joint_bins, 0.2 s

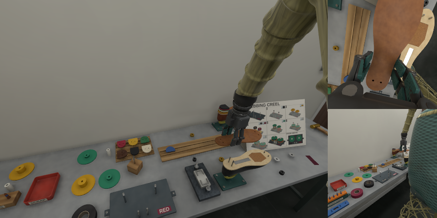R joints 145 1 -13 112 13 -34 54, 679 -342 215, 0 0 -100, -97 -25 0, 59. Torso joints 688. Base. Camera 140 -2 737, 84 -1 -54, -2 -100 0

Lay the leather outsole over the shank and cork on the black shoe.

135 131 125 144 127 137 123 116 128 128 128 128
